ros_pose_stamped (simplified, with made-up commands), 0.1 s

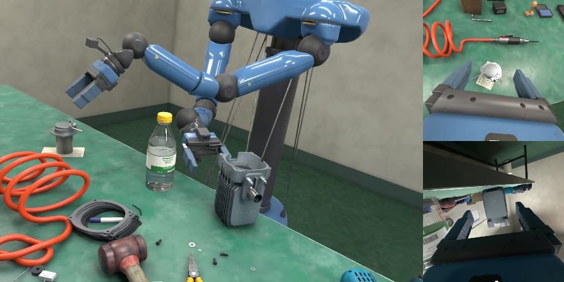R 624 254 56, 42 87 -24, -90 43 0, 94. L 800 -119 162, 71 -20 -67, -27 -96 0, 94. Camera 1227 715 420, -73 -58 -36, -65 75 13
right_pose: {position: {x: 0.6242, y: 0.2540, z: 0.0558}, orientation: {x: -0.419, y: 0.667, z: 0.328, w: 0.522}}
right_gripper: {position: 0.0940}
left_pose: {position: {x: 0.8003, y: -0.1193, z: 0.1615}, orientation: {x: 0.905, y: -0.125, z: 0.402, w: 0.056}}
left_gripper: {position: 0.0939}

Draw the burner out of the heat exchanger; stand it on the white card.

finished: true
